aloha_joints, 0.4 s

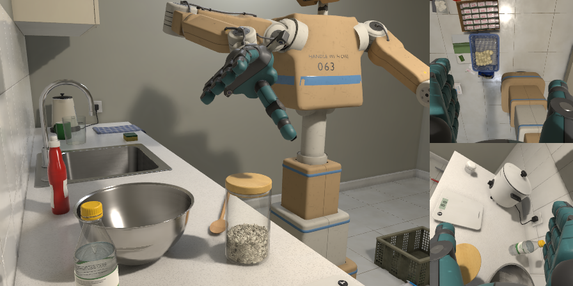R joints -15 97 110 28 -37 128, 562 -633 342, 81 -34 -48, 0 -82 58, 156, tips 0 -96 181, 43 93 184, 14 93 184, -14 93 184, -43 93 184. L joints 49 13 55 15 -103 97, 653 241 101, 0 0 -100, 0 -100 0, 156, tips 0 97 180, 43 -93 183, 14 -93 183, -14 -93 183, -43 -93 183. Torso joints 692. Camera 1159 -1004 425, -88 41 -22, 43 90 0
[0.856, 0.223, 0.968, 0.256, -1.796, 1.690, 1.00, 0.000, 0.097, 0.180, 0.043, -0.093, 0.183, 0.014, -0.093, 0.183, -0.014, -0.093, 0.183, -0.043, -0.093, 0.183, -0.259, 1.690, 1.913, 0.493, -0.654, 2.229, 1.00, 0.000, -0.096, 0.181, 0.043, 0.093, 0.184, 0.014, 0.093, 0.184, -0.014, 0.093, 0.184, -0.043, 0.093, 0.184, 0.692]

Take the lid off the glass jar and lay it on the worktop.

[0.857, 0.223, 0.966, 0.256, -1.795, 1.690, 1.00, 0.000, 0.097, 0.180, 0.043, -0.093, 0.183, 0.014, -0.093, 0.183, -0.014, -0.093, 0.183, -0.043, -0.093, 0.183, -0.198, 1.578, 1.954, 0.715, -0.913, 2.300, 1.00, 0.000, -0.096, 0.181, 0.043, 0.093, 0.184, 0.014, 0.093, 0.184, -0.014, 0.093, 0.184, -0.043, 0.093, 0.184, 0.692]
